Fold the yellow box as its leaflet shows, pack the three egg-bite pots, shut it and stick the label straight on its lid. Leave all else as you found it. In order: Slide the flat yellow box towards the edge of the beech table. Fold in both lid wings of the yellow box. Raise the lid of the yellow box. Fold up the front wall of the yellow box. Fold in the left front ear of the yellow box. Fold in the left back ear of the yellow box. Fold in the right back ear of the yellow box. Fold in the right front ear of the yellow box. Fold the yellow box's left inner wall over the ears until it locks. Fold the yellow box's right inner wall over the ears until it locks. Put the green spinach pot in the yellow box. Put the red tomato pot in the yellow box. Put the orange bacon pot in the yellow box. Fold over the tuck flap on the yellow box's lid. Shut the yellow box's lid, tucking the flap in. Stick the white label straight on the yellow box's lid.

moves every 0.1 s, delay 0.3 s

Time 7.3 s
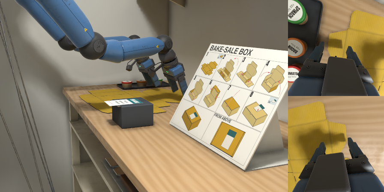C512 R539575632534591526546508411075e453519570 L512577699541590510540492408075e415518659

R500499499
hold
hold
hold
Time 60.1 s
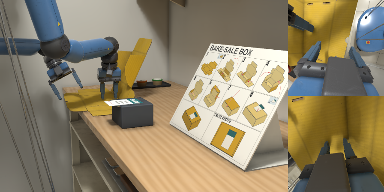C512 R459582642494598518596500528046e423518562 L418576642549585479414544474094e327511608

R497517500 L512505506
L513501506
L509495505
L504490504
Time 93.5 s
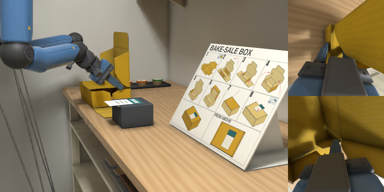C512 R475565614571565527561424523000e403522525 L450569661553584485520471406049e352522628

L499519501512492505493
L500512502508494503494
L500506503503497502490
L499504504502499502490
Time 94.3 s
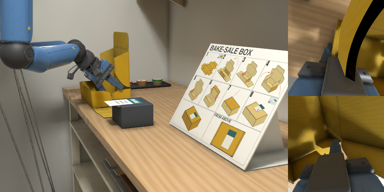C512 R475565614571565527561424523000e403522524 L449578664546587520537502407029e346521630

L499503506504497502490
L500502505504498502490
L500502505503499502490
L500503504503498503492
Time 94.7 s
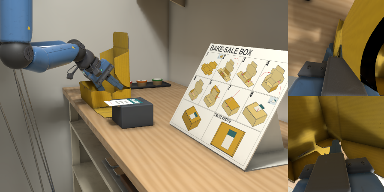C512 R475565614571565528561424523000e403522524 L449578664546586520537502407022e346521629

L500503503503498502492
L501503503503499502492
hold
L501503502502498502493
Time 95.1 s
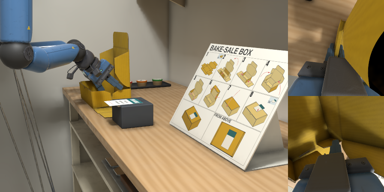C512 R475565614570565528561424523000e403522524 L449577665546586521538503408016e346521629

L501503502501498502493
L501503502501498502493
hold
hold
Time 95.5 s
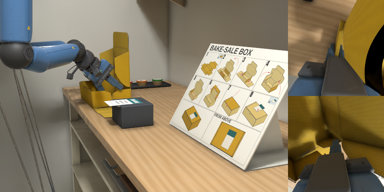C512 R475565614570566527561424523000e403522524 L448578665546586522537504407014e346521629

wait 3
R497495497 L501503502502497502507
R495485493 L500504501
R498488480499500503500 L501508500501499501507
R502499467498500504500 L500513500
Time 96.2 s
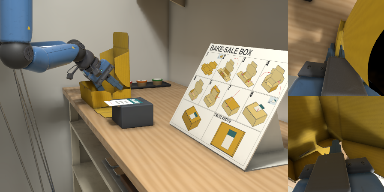C512 R475565614570566527561425523000e403522524 L448578665546586522538504407014e346521629

R505510465498500504500 L499517500
R508517473499500504500 L499519501
R509524489 L499519501
R508527507 L500520501
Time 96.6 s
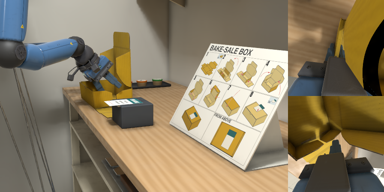C512 R474562603567570526565428525000e399520518 L449580665545586522538504408015e346521630

R500519524
R493507536 L500519501
R497501541
R507501541
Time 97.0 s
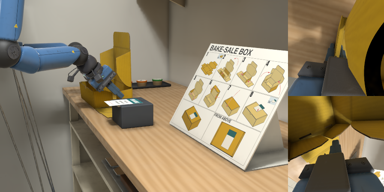C512 R476572601565571525567430525000e396520518 L449581665543587522538504408015e348521630

R517501534
R522501524
R517501513
R506499504
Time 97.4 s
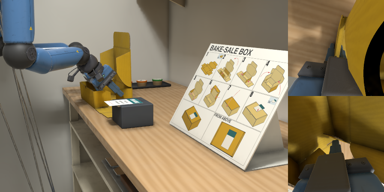C512 R476573617565571525567430525000e405522529 L448581665543588522538504408015e348521630

R491491496
R478481492
R472477489
R474478489
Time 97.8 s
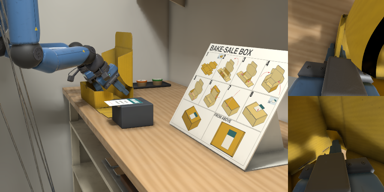C512 R480572621565571525567430525000e408523535 L448581665542588522539504408015e348521630

R485487494
hold
hold
hold
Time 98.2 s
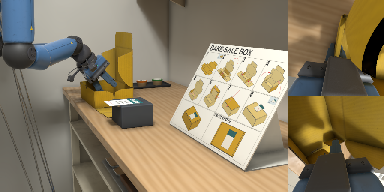C512 R468562616565571526567430525000e405522527 L448581665542588522539504408015e348521630

R502501501
hold
R503502501
R504502502
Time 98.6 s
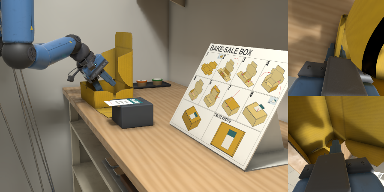C512 R468562616565571525567430525000e405522526 L448581665542588522539504408015e348521630

hold
hold
hold
R503500494501503503500 L501507501
R503498486503506505500 L501498501
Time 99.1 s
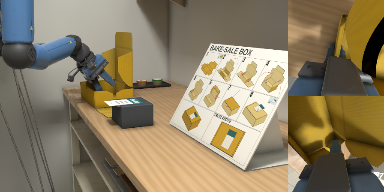C512 R468562616565571525567430525000e405522526 L448581665542588522538504408015e348521630

R503495479505508507500 L501496502
R501494473506510508500 L501497503
R500493470506510509500 L504499511
R501495472506511509500 L509500522
